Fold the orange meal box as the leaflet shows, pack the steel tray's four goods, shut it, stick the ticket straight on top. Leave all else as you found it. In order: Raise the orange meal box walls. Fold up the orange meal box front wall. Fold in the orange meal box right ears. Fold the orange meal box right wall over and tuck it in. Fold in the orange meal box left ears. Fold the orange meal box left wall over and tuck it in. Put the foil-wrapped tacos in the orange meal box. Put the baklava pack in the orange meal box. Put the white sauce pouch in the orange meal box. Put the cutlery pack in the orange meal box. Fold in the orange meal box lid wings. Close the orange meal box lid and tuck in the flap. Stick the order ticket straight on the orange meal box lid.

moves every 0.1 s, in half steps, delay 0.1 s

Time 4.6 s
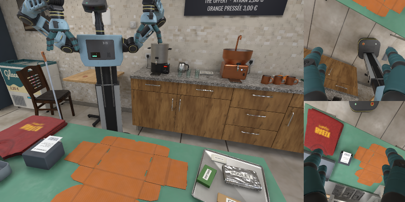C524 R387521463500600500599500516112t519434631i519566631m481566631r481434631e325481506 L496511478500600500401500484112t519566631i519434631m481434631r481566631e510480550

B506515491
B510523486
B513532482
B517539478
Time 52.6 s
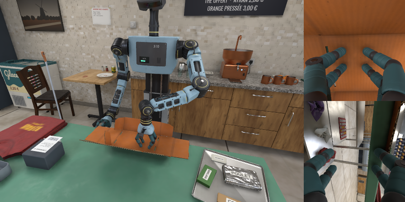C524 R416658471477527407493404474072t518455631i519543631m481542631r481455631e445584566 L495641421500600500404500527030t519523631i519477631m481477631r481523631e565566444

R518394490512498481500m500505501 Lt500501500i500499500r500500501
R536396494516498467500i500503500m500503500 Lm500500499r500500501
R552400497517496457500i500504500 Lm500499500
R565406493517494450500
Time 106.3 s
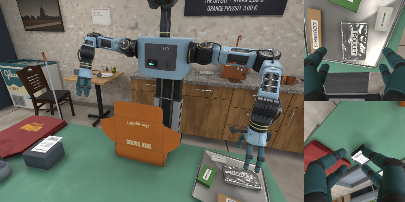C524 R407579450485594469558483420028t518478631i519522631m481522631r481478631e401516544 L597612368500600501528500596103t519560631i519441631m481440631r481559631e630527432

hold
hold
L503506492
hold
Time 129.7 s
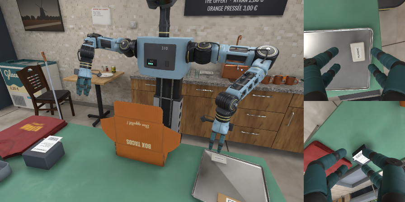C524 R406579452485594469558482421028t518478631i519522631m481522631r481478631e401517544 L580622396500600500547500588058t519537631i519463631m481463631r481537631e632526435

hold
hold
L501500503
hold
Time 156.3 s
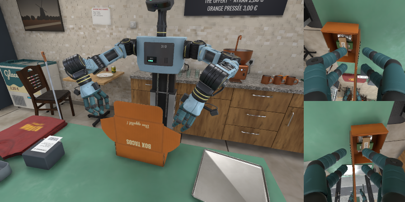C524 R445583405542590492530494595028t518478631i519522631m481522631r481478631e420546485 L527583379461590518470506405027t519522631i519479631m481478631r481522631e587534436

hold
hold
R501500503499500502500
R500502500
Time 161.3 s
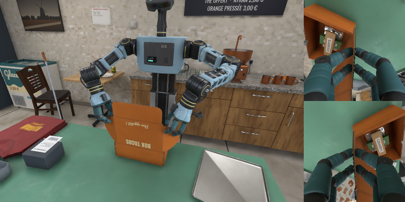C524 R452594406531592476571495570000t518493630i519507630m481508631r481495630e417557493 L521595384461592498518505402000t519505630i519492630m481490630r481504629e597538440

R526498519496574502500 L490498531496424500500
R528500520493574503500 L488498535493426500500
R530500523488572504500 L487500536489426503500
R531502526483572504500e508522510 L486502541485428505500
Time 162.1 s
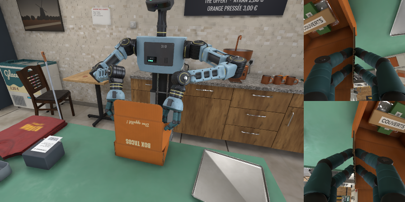C524 R459595412498588453600501498000t518493630i519507630m481508630r481494630e417564499 L518595394476589461583498445000t519505630i519492630m481491629r481505630e603538443

R533520534458556502500 L492522547466444521500
R531530545446544507500 L499530554454456525500
R527542555436526512500 L507542561441474527500
R523550557431514516500i500484492r500515492 L511554561434486527500
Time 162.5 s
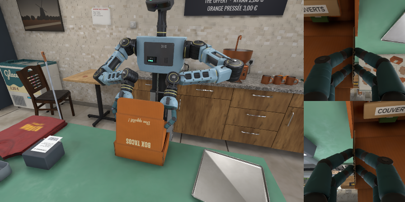C524 R464598417478575438593498464000t518493630i519507630m481508630r481494630e421573504 L517598401484575436597501477000t519505630i519492630m481491630r481505630e602546444

R520560555429504519500 L514562558430496525500
R519566552428500521500 L515570552429498524500
R518570547429498524500 L514576546429500524500e480582537
R517570541431498523500 L511576542430502522500t500489495r500487493
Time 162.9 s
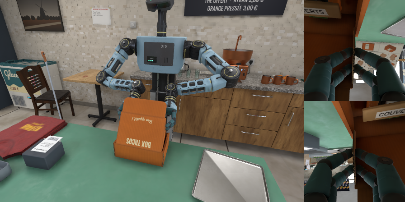C524 R466606424469549418592494461000t518493630i519507630m481508630r481494630e421578514 L519605408479549415598505479000t518505630i519492630m481490630r481504629e603555449

R514550530449498518500 L508558533447502517500
R510530518t500509496i500487494m500486493r500512494 Lt500492497i500513494m500511495r500491496
R506510509486498503500t500503499i500496498m500495498r500504498 Lt500497498i500504498m500504498r500496498
Rt500499500i500501500m500502500r500499500 Lt500501500i500499500m500498500r500501500
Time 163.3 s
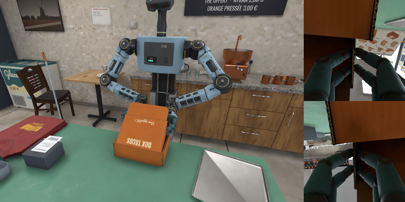C524 R468615429466518408593492464000t519493630i519507630m481507630r481493630e425583520 L520614413475518405597509476000t518506630i519492630m481491630r481505630e598565453

Rt500497500i500503500m500504500r500498500 Lt500503499i500497500m500496500r500502499
Rt500495500i500505500m500506501r500496500 Lt500504500i500495500m500495500r500504499
Rt500488500i500511500m500511501r500489500 Lt500512500i500489500m500488501r500513500
Rt500488500r500488500 Lt500513500i500491501m500492501r500514501
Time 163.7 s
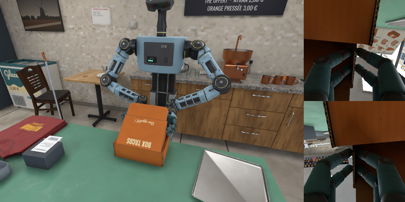C524 R469615429467517407593491465004t519489631i519510630m481510630r481489631e425583520 L520614413475517405597509476004t518510630i519489630m481488630r481508630e598565454

Rt500489499 Lt501512500m500495501r500510501
Rr500496500 Lt500504501
Rt500501500m500502500r500501500 Lt500499500
Rr500501500 Lt500497500i500499500
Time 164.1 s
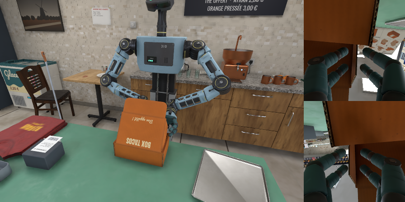C524 R469615429467517407593491465027t519476630i519519631m481519631r481478631e425583520 L520614413475517405597509476026t519523631i519481631m481480631r481520630e598566454

Rt500504501r500501500 Lt500498500r500500501
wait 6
L500500500
hold
R500500500
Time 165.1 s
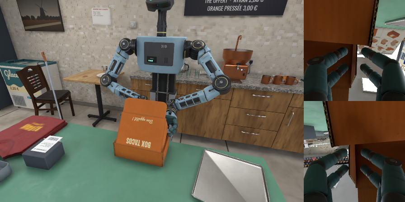C524 R469615429467517407593491465023t518480631i519520631m481520631r481480631e425583520 L520615413475517405597508476024t518520631i519480631m481480631r481520631e598566454

L499500502
hold
R501500503
hold
R503498507 L501498506
R507494526 L506494525
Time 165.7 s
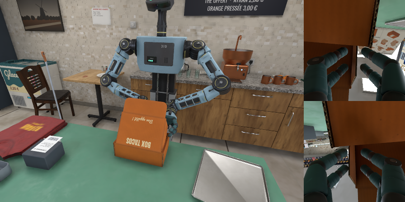C524 R469615429467517407593491465023t518480631i519520631m481520631r481480631e426583520 L520615413475517405597508477024t518520631i519480631m481480631r481520631e598566454

R517490548e493500515 L513490548
R524488567 L519486568
R525482574500500496500t500497500i500504500m500503500r500497500 L525486574501500503500t500506500i500494500m500494500r500506500
R517462574504498472500 L545488549513504513500t500510500i500490500m500490500r500510500
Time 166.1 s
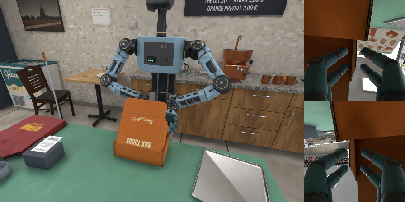C524 R471613436467517407593491465024t518480631i519520631m481520631r481480631e425583522 L522613420475517405597508476024t518520631i519480631m481480631r481520631e599566455

R508438571506498445500 L567488518528506527500
R500416561509500421500 L571488492548508544500e608414520
R499402547511502410500 L563490482566506557500e610398528
R506400520514506405500 L546494475576504564500e599396533
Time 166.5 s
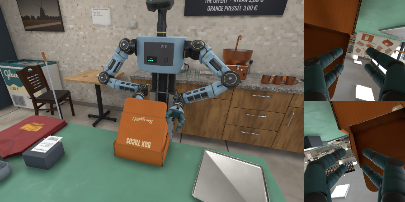C524 R473605447474530408587466465030t518477631i519523631m481523631r481477631e419581529 L531612423469528409593527476043t518530631i519471631m481471631r481529632e611560458

R514404492519510406500 L533496469583500563500
R524408461522514408500 L520500463588494559500
R529406438524518409500e526508436 L510502457592490557500
R532398437527522411500e543514416 L500502455595486552500
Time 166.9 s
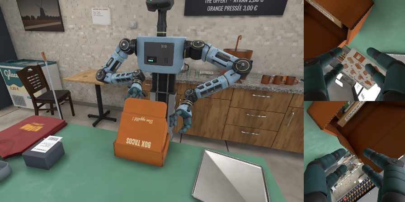C524 R476589444491551415554430453030t518477631i519523631m481523631r481477631e416578527 L536613418455556430576565502044t518530631i519470631m481470631r481530631e626543464

R532390449531524413500 L492500455595482547500
R533402473532524421500 L486498458592480538500
R536422492534524427500 L482496461588478533500e471452452
R542448493534526434500 L482498461583476526500
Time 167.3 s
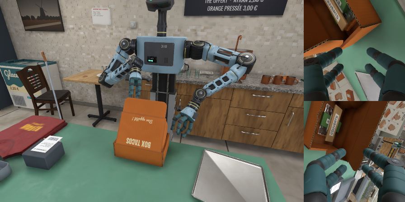C524 R480575437504564424517424437030t518477631i519524631m481523631r481477631e423580517 L536615413447572455560570539044t518530631i519470631m481470631r481530631e627537463

R551470478536528438500 L484498457581474517500e451462439
R555486464536528442500 L484500457580472512500e446484443
R544494466526520458500 L479504461586470506500e441508447
L471506468591468505500e427522443
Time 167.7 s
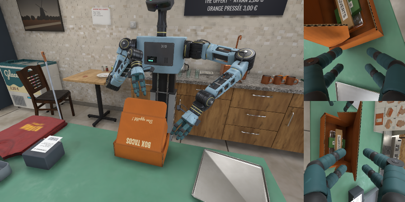C524 R488570434518575436483438423030t518477631i519524631m481523631r481477631e437583507 L534616406444581480546550574044t518530631i519470631m481470631r481530631e620532454

L454512476592470500500e409534439
R501498503 L441518485582472497500e398536441
L448526493556480497500e414534456
L466530498530488497500
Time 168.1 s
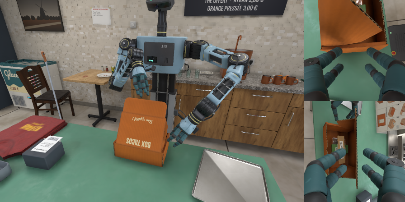C524 R491570432521576438476443421030t518477631i519524631m481523631r481477631e442583504 L528619402445583511532509594044t518530631i519470631m481470631r481530631e608536445

L485530502
L495526504
L495524504500500500500
L495522504
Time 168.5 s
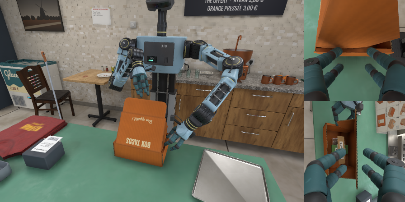C524 R491570432521576438477443422030t518477631i519524631m481523631r481477631e442583504 L525623402445582516528500596044t519530631i519470631m481470631r481530631e601539442

L495520504
hold
hold
Li500499501
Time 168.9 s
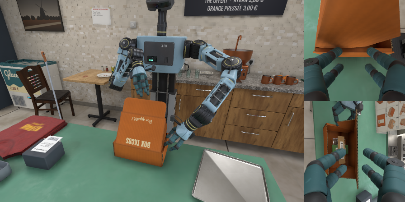C524 R491570432521576438477442422030t518477631i519524631m481523631r481477631e442583504 L525623402444581517529500596044t519530630i519470630m481470631r481530631e600541442

hold
Lt499499501
hold
Li500499502
R497500498
R495500497 Lt499499501i500498502
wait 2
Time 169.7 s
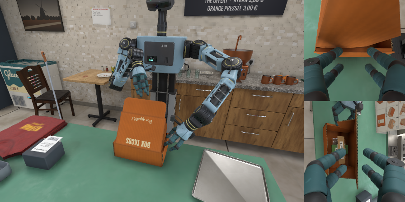C524 R491570432521576438477442422030t518477631i519524631m481523631r481477631e442583504 L525623402443581517529500596044t519531631i519471631m481470631r481530631e600541442

hold
R495500497
R494502494503498499500
R497512486 Li500497501
R502524478
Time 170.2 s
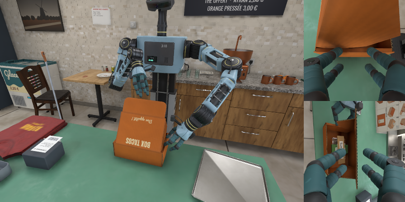C524 R490570432521576439477443421030t518477631i519524631m481523631r481477631e442583504 L525623402443581517528500596044t519530631i519471631m481470631r481530631e600541442

R506534471 Lt499498501
R508540468
R508542468
R507540469 Li500497501
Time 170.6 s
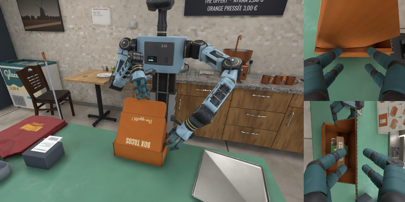C524 R492576427521577439477444421030t518477631i519524631m481523631r481477631e442583505 L525623402443581517529500596044t519530631i519470631m481470631r481530631e600541442

R505528477 Lt498499500
hold
hold
Rt500505500i500496500m500494500r500505500
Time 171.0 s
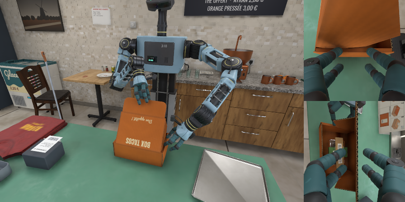C524 R493580424521577439477444421030t518477631i519524631m481523631r481477631e443583505 L525623402443581517529500596043t518530631i519471631m481470631r481530631e600541442

hold
Rt500505500r500505500
Rt500505500i500496501m500494500r500505500 Lt500499500i500496501
Rt500505500i500496500m500494500r500505500
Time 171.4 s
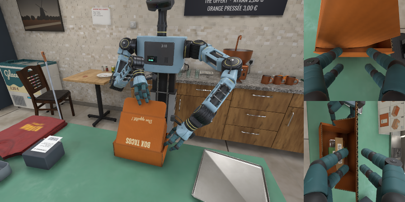C524 R493580424521576439477443421022t518482631i519520631m481518631r481481631e443583505 L525623402443581517529501596043t518530631i519470631m481470631r481530631e600541442

Rt500505500i500496500r500505500
Rt500505500i500495500m500494500r500505500 Lt500499501
Rt500505500i500495500m500494500r500505500
Rt500505500i500495500m500499500r500505500 Lt501500501i500496502
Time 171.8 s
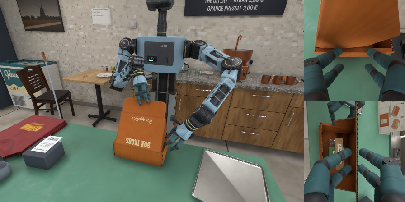C524 R493579424521576439477443421011t518488631i519515631m481513632r481487631e443583505 L525623402443581516529501596044t518530631i519470631m481470631r481530631e600541442

Rt500505500i500495500r500505500 L495518504
Rt500505500i500495500r500505500
Rt500504500i500495500r500505500
Rt500501499i500498499m500496499r500502499
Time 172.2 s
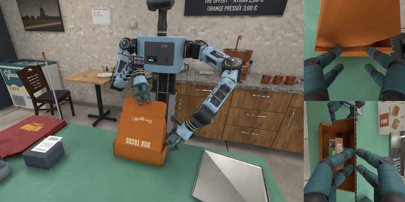C524 R493579424522576439477443421000t518494632i519511632m481512632r481493631e443583505 L525623402443581516529501596044t519530631i519470631m481470631r481530631e600541442

Rt500505497i500491496m500489496r500507496 Lt499500501
Rt500510494i500484492m500482492r500514492
Rt500512493i500481490m500481490r500517490 Li500496501
Rt500511494m500482491r500516491
Ri500483491r500515492
hold
R496502502497500501500
R497508508477502507500 Lt499500500
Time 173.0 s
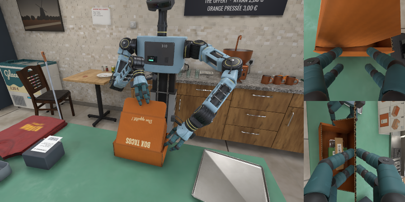C524 R493580424521576439477443421000t518495630i519509630m481509631r481495630e443583505 L525623402443581517529500596044t519530631i519470631m481470631r481530631e600541442

R500516514454502514500
R502522520436500519500 Li500495501
R501526522428500521500
R500528519425498522500
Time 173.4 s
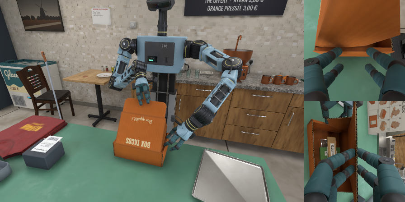C524 R493581425516562423481425436000t519496629i519510631m481508631r481495630e439586512 L525624402443581516528500596044t519529631i519470631m481470631r481530631e600541442

R501530517422498522500e470516606 Li500496501
R503536518421498524500t500508496i500481490e485514604 Lt499501501
R503544521421498524500e502512600
R505556519423498525500t500506498i500479490m500483491e518512589 Li500497501
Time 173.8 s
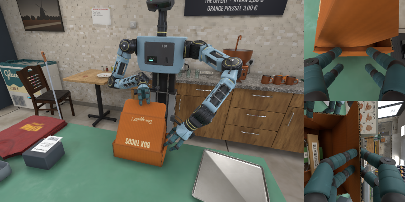C524 R493584427510527404490405472000t519498628i519512631m481508631r481494630e434589529 L525624403443581516528500596044t519529631i519469631m481470631r481530631e600541442

R506566518424498528500t500505498i500478489e519508557 Lt498502500
R505574510425496529500e508504505
R507578500427496527500t500503498i500477489m500482490 Lt499502500
R502588478430496525500t500503499r500515493 Lt500501500
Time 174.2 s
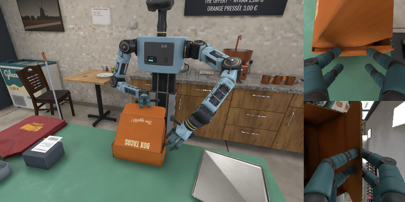C524 R493594430508483402505402517000t519500628i519513631m481509631r481495629e436590538 L524624403443581515528502596046t517530631i519468631m481470631r481530631e600541442

R497592460437494522500r500516492 Li500499502
R497572460454494516500
R500540474479496508500t500507497i500479489r500514493 Lt501501501i500499502
R507506497508498498500
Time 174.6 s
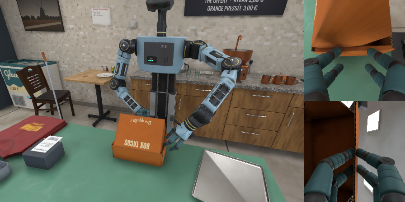C524 R492604427512458410513411543000t519495630i519509630m481510631r481496630e440590526 L524624402443581515528502596046t517531631i519470631m481470631r481530631e600541442

R510482514534500491500t500510495i500482491r500513493 Lt501499500i500498502
R513466525549500486500 Lt501499500
R514456527556498483500t500508496i500487494m500485493r500510495 Lt501498500
R514450523558498482500t500503499i500495498m500495498r500504498
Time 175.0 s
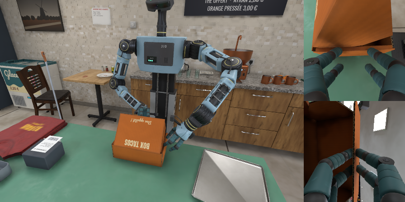C524 R493602428510472404509405529000t518495630i519508630m481510630r481496630e438591530 L524624402443581515528502596045t518531631i519470631m481470631r481530631e600541442

R513448517554498482500t500499500i500501500m500501500r500499500 Lt501498500
R510460511539498487500t500496500i500503500m500504500r500497500
R507474507t500494500i500504500m500505500r500495500
Rt500486500i500512500m500512500r500486500
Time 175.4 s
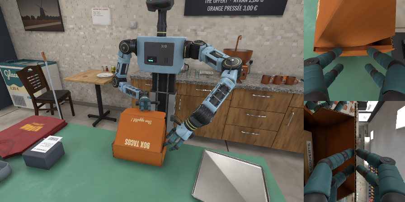C524 R495595431510499400501400501004t518491630i519512630m481513631r481493630e440591544 L524624402443581515529502596045t519530631i519470631m481470631r481530631e600541442

Ri500513500m500508500
Rt500492500i500509500m500505500
Ri500502500
Ri500498500
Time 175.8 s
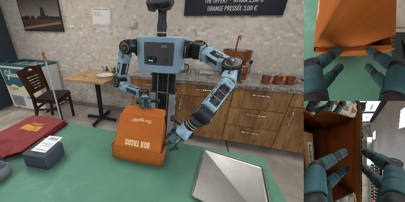C524 R495595432510500400500400500026t518480630i519522631m481520631r481480630e440591544 L524624402443581515529502596045t519530631i519470631m481470631r481530631e600541442

Lt500499499
R499500502
R498500515t500500501r500500501 Lt500499499
R496500533
R494502548 Lt500501500
R493500552504498498500t500493500i500506500m500507500r500494500
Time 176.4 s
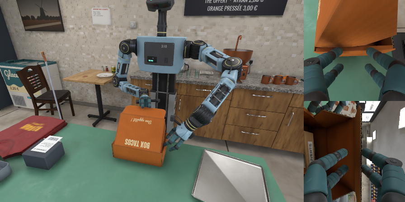C524 R495595434510500400500400500025t518480631i519521631m481520631r481480631e439590547 L524624402443581515528503596042t519529630i519471631m481470631r481530631e600541442

R497482547527496491500t500487500i500513500m500514500r500487500
R503462537551494482500m500514500e478490512
R508444517572494474500m500508500e482500461 Li500497501
R517438496583492472500
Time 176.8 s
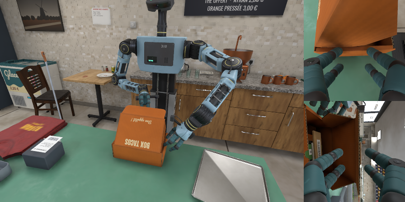C524 R494593441510510401496401490044t518470631i519529631m481530631r481471631e436589552 L524624402443581515528503596044t519530630i519471631m481470631r481530631e600541442

R520440475590492473500i500501500
R523442463591492474500
R521442454592496477500 Lt499500501
R518444448588498479500 Li500497502
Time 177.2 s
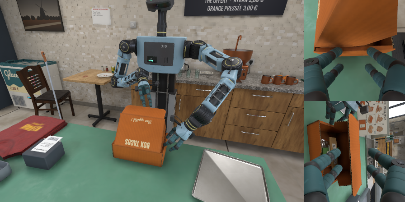C524 R495585438516550415482417448050t518467631i519533631m481533631r481467631e439591535 L524624402443581515528502596044t519530630i519470631m481470631r481530631e600541442

R509450425571500485500
R500458408547500489500
R495472424525500494500
hold
